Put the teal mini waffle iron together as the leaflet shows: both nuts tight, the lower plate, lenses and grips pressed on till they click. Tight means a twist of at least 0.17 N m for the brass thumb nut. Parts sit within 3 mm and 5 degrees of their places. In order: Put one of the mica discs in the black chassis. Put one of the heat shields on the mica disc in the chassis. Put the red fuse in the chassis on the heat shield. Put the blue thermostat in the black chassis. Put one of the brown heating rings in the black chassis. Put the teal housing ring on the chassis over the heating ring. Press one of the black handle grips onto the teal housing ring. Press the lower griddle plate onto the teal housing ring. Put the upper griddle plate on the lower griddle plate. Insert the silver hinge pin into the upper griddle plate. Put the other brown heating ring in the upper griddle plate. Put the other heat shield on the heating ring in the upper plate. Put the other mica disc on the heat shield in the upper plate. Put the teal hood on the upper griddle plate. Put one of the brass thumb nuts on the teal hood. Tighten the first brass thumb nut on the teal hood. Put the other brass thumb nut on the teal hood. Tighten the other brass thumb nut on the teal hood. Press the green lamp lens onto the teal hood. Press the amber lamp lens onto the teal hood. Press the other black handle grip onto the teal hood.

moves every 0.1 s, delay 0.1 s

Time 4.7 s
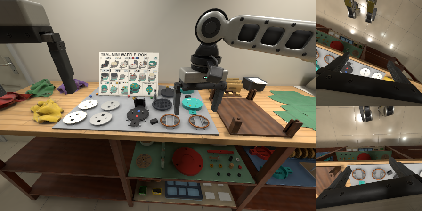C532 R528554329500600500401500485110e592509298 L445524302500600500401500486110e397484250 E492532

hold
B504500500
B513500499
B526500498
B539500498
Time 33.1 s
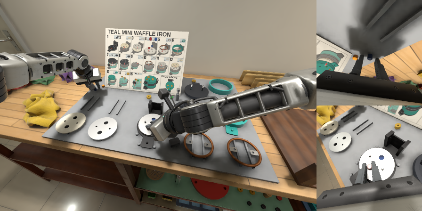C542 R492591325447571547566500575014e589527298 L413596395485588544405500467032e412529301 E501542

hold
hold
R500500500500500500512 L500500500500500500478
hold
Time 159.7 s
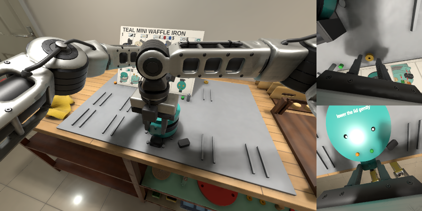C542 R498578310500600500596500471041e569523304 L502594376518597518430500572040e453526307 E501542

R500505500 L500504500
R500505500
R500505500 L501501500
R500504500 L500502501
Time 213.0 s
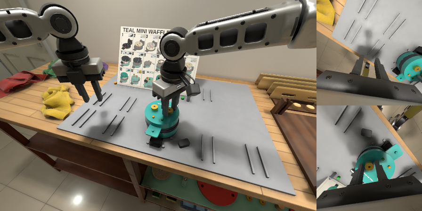C542 R509575328500600500441500419032e574505299 L446565331500600500599500512032e392515284 E501542

R500500500500443500500
R500500500501442500500
R500500500501442500500e502508502
R500500500500443500500
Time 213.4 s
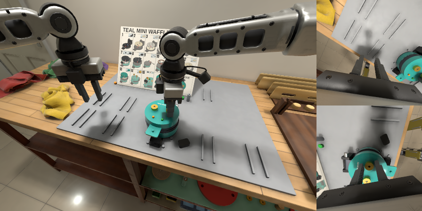C542 R510576328500600500522500402032e575509300 L447565331500600500599500512032e392515284 E501542

R499500500500443500500e500506502
R500501500500443500500
R500500500500442500500
R500500500500442500500e501506501
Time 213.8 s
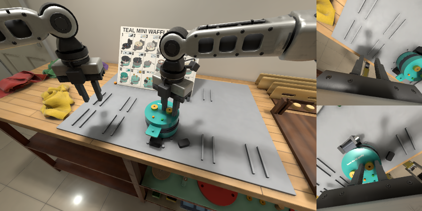C542 R509576328500600500588500452032e576513301 L447565331500600500599500512032e392515284 E501542

R500500501500443500500
R500500500501443500500
R500500500500446500500e501505501
R500500500500466500500
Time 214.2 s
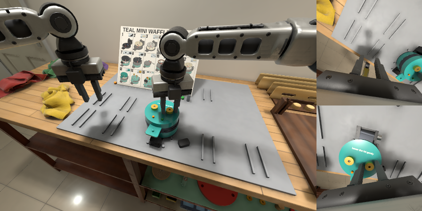C542 R509575328500600500594500534032e576515301 L447565331500600500599500512032e392514284 E501542

R500500500500488500500
hold
R500500500500500500500
hold
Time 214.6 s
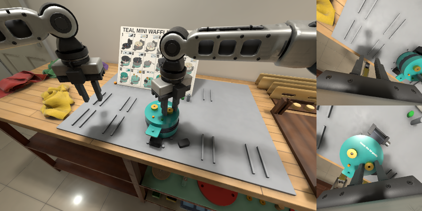C542 R509575328500600500585500552032e576515301 L447565331500600500599500512032e392514284 E501542

R500500500500502500488
R500500500500512500500
R500500500500525500500
R500500500500540500500e499495499
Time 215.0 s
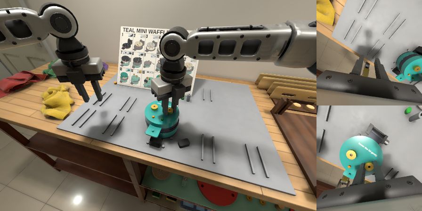C542 R509575328500600500593500536024e576515301 L447565331500600500599500512032e392514284 E501542

R500500500500551500500
R500500500500556500500e498492499
R500500500500557500500
R500500500500557500500e499492498
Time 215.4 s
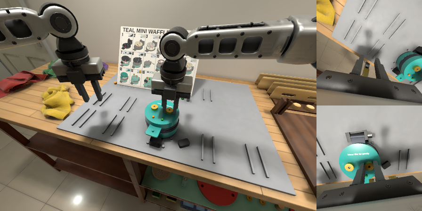C542 R509576328500600500591500459024e576512301 L447565331500600500599500512032e392515284 E501542

R500500500500557500500
R500500500500558500500e497491498
R500500500500558500500
R500500500500557500500
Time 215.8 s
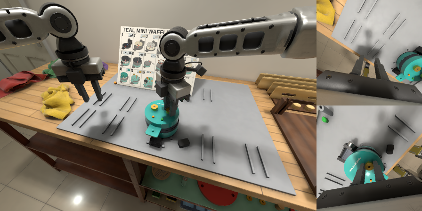C542 R510575328500600500529500404024e575508300 L446565331500600500599500512032e392514284 E501542

R500500500500557500500e496491498
R499500500500558500500
R499500500500558500500e495489498
R500500500500557500500
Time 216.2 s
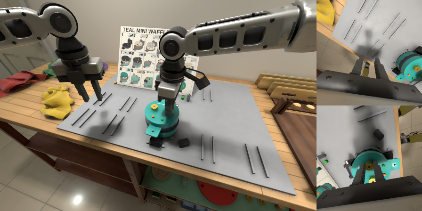C542 R509576328500600500447500415024e573505299 L447565331500600500599500512032e392514284 E501542

R500500500500557500500e496490497
R500500500500557500500
R500500500500557500500e494488496
R500500500500558500500
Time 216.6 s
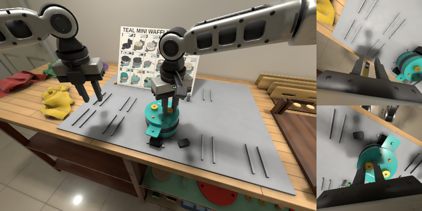C542 R509576328500600500401500484023e571500298 L446565331500600500599500512032e392515284 E501542

R500500499500558500500e493487495
R500500499500557500500
R499500499500557500500e492487495
R499500500500557500500
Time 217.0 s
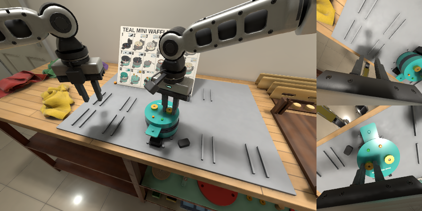C542 R510576328500600500423500564023e569495295 L446565331500600500599500512032e392514284 E501542

R499500500500557500500e489486494
R500500500500557500500
R499500500500554500500e489486493
R499500500500534500500
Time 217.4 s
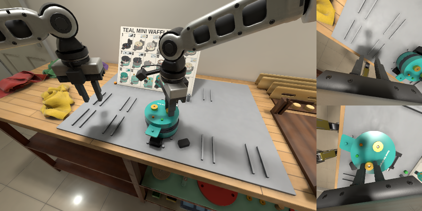C542 R510576328500600500496500600023e564489293 L447565331500600500599500512032e392515284 E501542

R499500500500512500500
hold
hold
R500500500500488500509
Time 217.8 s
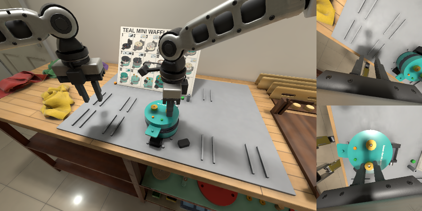C542 R509576328500600500507500600023e563488292 L447565331500600500599500512032e392515284 E501542

R500500500500474500500
R500500500500459500500e508510505
R500500500500448500500
R500500501500443500500e510514506
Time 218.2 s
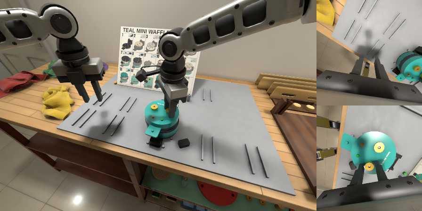C542 R509576328500600500453500588032e567492294 L447565331500600500599500512032e392515284 E501542

R501501501500442500500
R500500500500442500500e509513505
R500500499500442500500
R500500500500442500500e506511504
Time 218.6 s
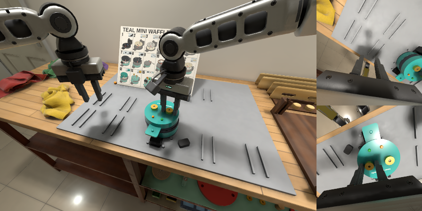C542 R509576328500600500405500532032e570497296 L446565331500600500599500512032e392514284 E501542

R500501500500441500500
R500500500500441500500e505511504
R500500500500442500500
R500500500500442500500e504510503
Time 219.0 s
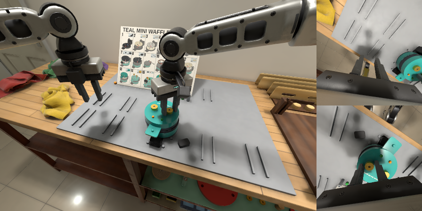C542 R509576328500600500421500439032e573503299 L447565331500600500599500512032e392514284 E501542

R500500500500442500500
R500500500500442500500e503508502
R500500500500442500500
R500500500500442500500
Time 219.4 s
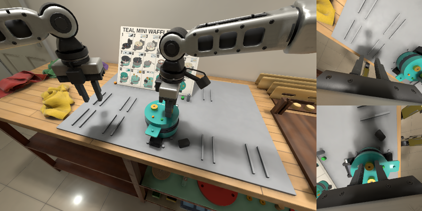C542 R509576328500600500484500401032e574506299 L447565331500600500599500512032e392514284 E501542

R500500500500442500500e502508502
R500500500500442500500
R500500500501442500500e503506501
R500501500500442500500
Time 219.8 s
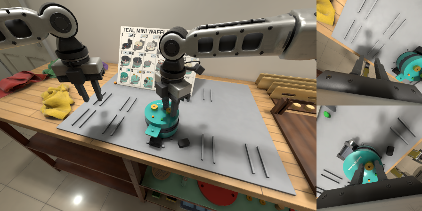C542 R509576328500600500572500431032e576511300 L447565331500600500599500512032e392514284 E501542

R500500500500442500500e500507502
R500500500500442500500
R500500500500442500500e502506501
R500501500500442500500
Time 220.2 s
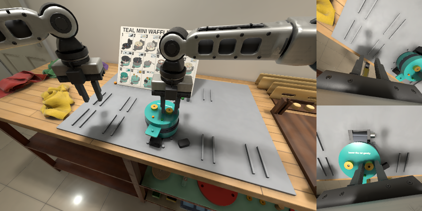C542 R509576328500600500599500510032e576514301 L447565331500600500599500512032e392515284 E501542

R500500501500446500500e500505501
R500500500500466500500
R500499500500487500500
hold
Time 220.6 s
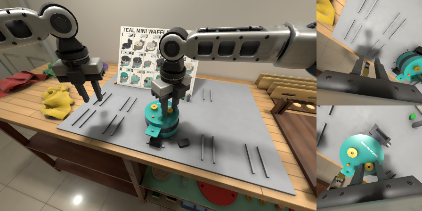C542 R509576328500600500581500558032e576516301 L446565331500600500599500512032e392515284 E501542

hold
R500500500500513500488
R500500500500526500500
R500500500500541500500e499494499
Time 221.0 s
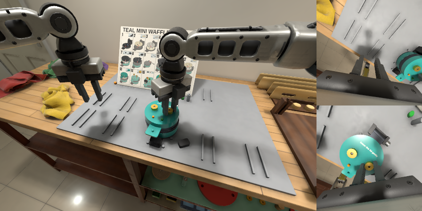C542 R509576328500600500590500543024e576516301 L447565331500600500599500512032e392514284 E501542

R500500500500552500500
R500500500500557500500
R500500500500558500500e499491498
R500500500500558500500
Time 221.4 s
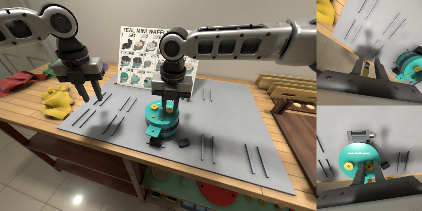C542 R509576328500600500593500464024e576513301 L447565331500600500599500512032e392514284 E501542

R500500500500558500500
R500500500500558500500e498491498
R500500500500558500500
R500500500500558499500
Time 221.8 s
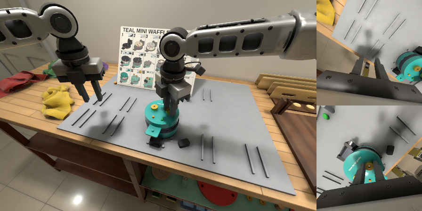C542 R509576328500600500534500406024e575509300 L447565331500600500599500512032e392515284 E501542

R500500500500558499500e496491498
R500500500500559500500
R500500500500559500500e497490497
R500500500500558500500
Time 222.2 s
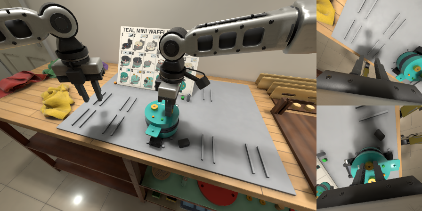C542 R509576328500600500450500414024e574505299 L447565331500600500599500512032e392514284 E501542

R500500500500558500500e496489497
R500500500500558500500
R500500500500558500500e495488496
R500500500500558500500
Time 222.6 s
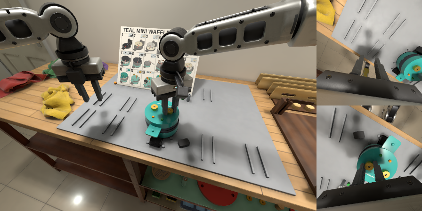C542 R509576328500600500402500482024e572501298 L447565331500600500599500512032e392515284 E501542

R500500500500558500500e493487496
R500500500500558500500
R500500500500558500500e492487495
R500500500500558500500
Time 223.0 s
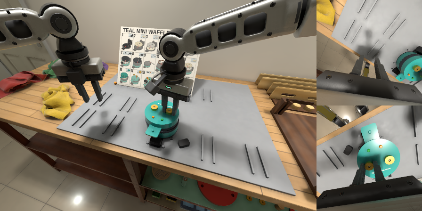C542 R509576328500600500422500563024e569496296 L447565331500600500599500512032e392515284 E501542

R500500500500559500500e490486494
R500500500500559500500
R500500500500554500500e488487493
R500500500500534500500
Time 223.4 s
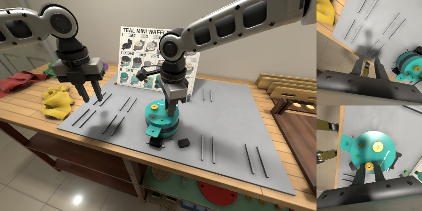C542 R509576328500600500487500599024e566491294 L447565331500600500599500512032e392515284 E501542

hold
hold
hold
R500500500500488500510
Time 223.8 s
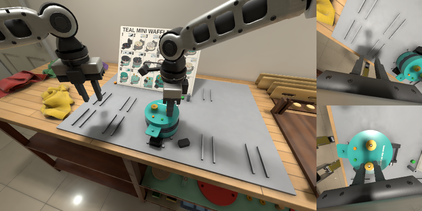C542 R509576328500600500507500600024e564489293 L446565331500600500599500512032e392514284 E501542

R500500500500474500508
R500500500500458500500e507510506
R500500500500447500500
R500501500500442500500
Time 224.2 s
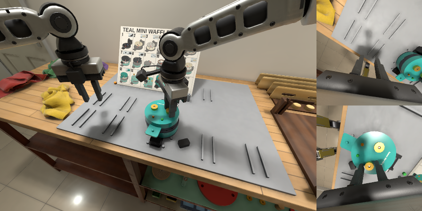C542 R509576328500600500451500587032e568493295 L447565331500600500599500512032e392515284 E501542

R500501500500441500500e508513506
R500500500500441500500
R500499500500441500500
R500500500500441500500e506512504
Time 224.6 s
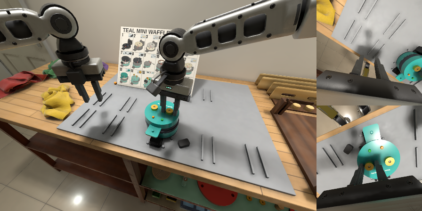C542 R509576328500600500404500529032e570498297 L447565331500600500599500512032e392515284 E501542

R500501500500441500500
R500500500500441500500e504510503
R500500500500441500500
R500500500501441500500e504508502
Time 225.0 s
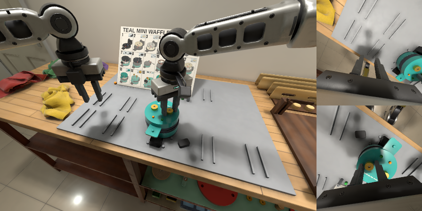C542 R509576328500600500423500436032e573504299 L446565331500600500599500512032e392515284 E501542

R500500500500441500500
R500500500500440500500
R500501500500441500500e503509502
R500500500500441500500
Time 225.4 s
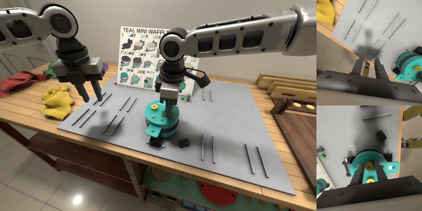C542 R509576328500600500500500400032e575508300 L446565331500600500599500512032e392514284 E501542

R500499500500441500500e502508502
R500500500500441500500
R500501500500440500500e503507501
R500501500500440500500
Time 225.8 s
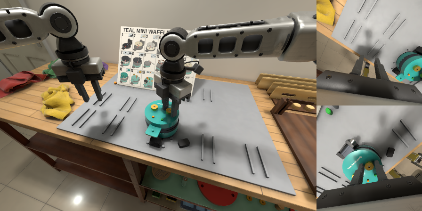C542 R509576328500600500570500428032e576511301 L447565331500600500599500512032e392514284 E501542

R500500500500441500500e502506501
R500500500500441500500
R500500500500441500500e501506501
R500500500500441501500
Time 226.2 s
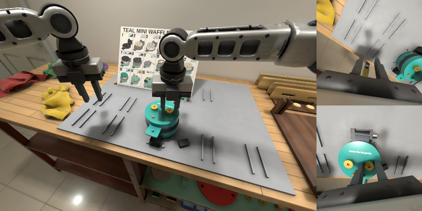C542 R509576328500600500600500508032e576514301 L447565331500600500599500512032e392515284 E501542

R500500500500445501500e502503500
R500500500500465500500
R500499500501487500500
hold
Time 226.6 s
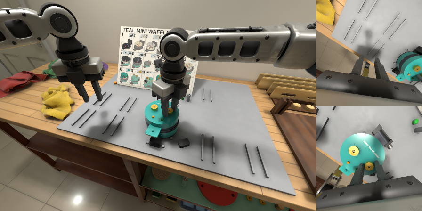C542 R509576328500600500575500566032e577516301 L447565331500600500599500512032e392515284 E501542

R500500500500500500500
hold
R499500500500502500488
R500500500500512500500
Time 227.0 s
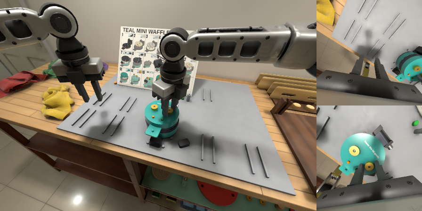C542 R509576328500600500575500566032e577516301 L447565331500600500599500512032e392515284 E501542

R500500500500525500500
R500500500500541500500
R500500500500553500500e499494499
R500500500500558500500
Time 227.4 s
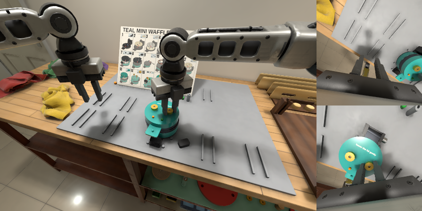C542 R509576328500600500599500516024e576515301 L446565331500600500599500512032e392515284 E501542

R500500500500559500500e498493499
R500500500500560500500
R500500500500560500500e499492498
R500500500500559500500
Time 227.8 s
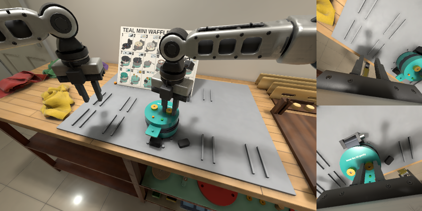C542 R509576328500600500575500434024e576512301 L447565331500600500599500512032e392515284 E501542

R500500500500559500500e498491498
R500500500500559500500
R500500500500559500500e497490498
R500500500500559500500
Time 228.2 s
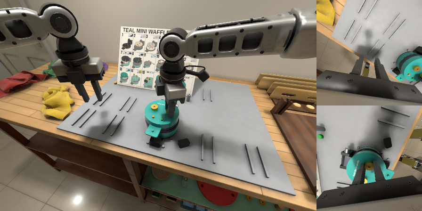C542 R509576328500600500497500400024e575508300 L447565331500600500599500512032e392515284 E501542

R500500500500559500500e496491498
R500500500500560500500
R500500500500560500500e495489497
R500500500500559500500
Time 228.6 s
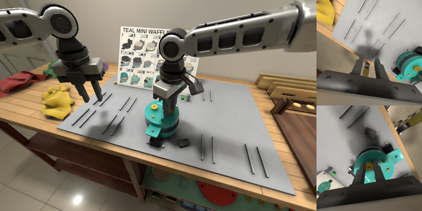C542 R509576328500600500421500439024e573504299 L447565331500600500599500512032e392515284 E501542

R500500500500559500500e494489497
R500500500500559500500
R500500500500559500500e493487496
R500500500500559500500
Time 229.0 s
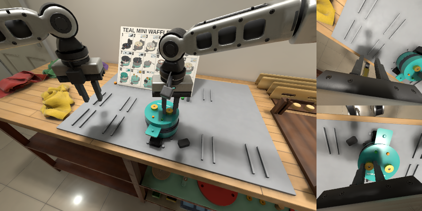C542 R509576328500600500402500522024e571499297 L446565331500600500599500512032e392515284 E501542

R500500500500559500500e492487495
R500500500500559500500
R500500500500559500500e490486494
R500500500500559500500
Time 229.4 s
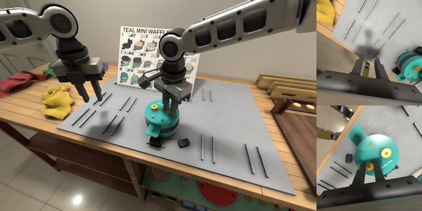C542 R509576328500600500454500589024e567493295 L446565331500600500599500512032e392515284 E501542

R500500500500556500500
R500500500500535500500
R500500500500513500500
hold
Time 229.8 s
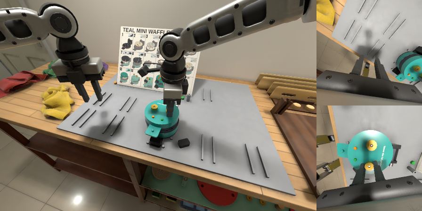C542 R509576328500600500506500600024e565490294 L447565331500600500599500512032e392515284 E501542

hold
R500500500500488500510e499501501
R500500500500474500508
R500500500500459500500
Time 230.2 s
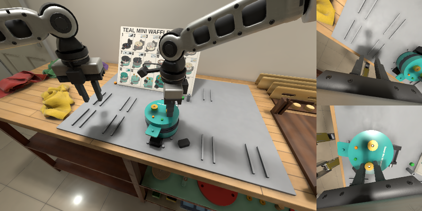C542 R509576328500600500488500599034e566491294 L447565331500600500599500512032e392515284 E501542

R500501500500449500500e509512506
R500501500500444500500
R500500500500443500500
R500500501500443500500e507512504
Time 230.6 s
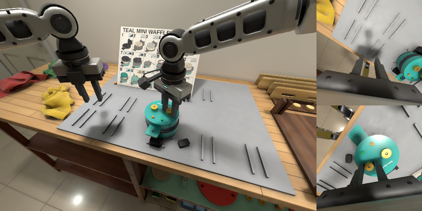C542 R509576328500600500421500561032e570497297 L447565331500600500599500512032e392515284 E501542

R500500501501443500500
R500500500501442500500
R500500499500442500500e505511504
R500500500500443500500
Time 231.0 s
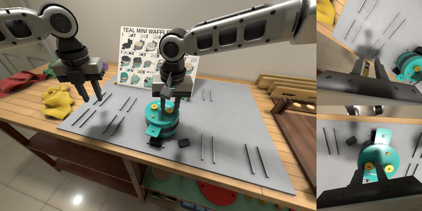C542 R509576328500600500402500480032e572502298 L446565331500600500599500512032e392515284 E501542

R500500500500443500500e504509503
R500500500500443500500
R500500500500447500500
R500500500500466500500
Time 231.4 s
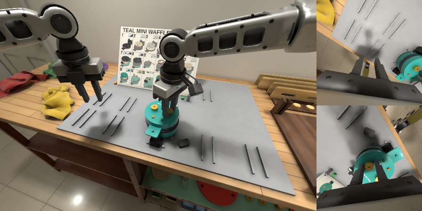C542 R509576328499600500441500419032e574505299 L447565331500600500599500512032e392515284 E501542

R500500500e498499500
hold
hold
R500500500500512500488
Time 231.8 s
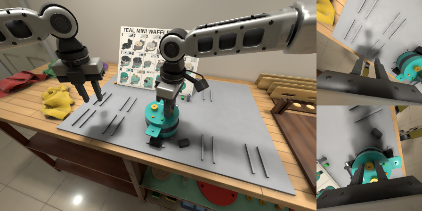C542 R509576328500600500458500409032e574506299 L447565331500600500599500512032e392515284 E501542

R500500500500526500500
R500500500500541500500
R500500500500552500500e496489497
R500500500500557500500
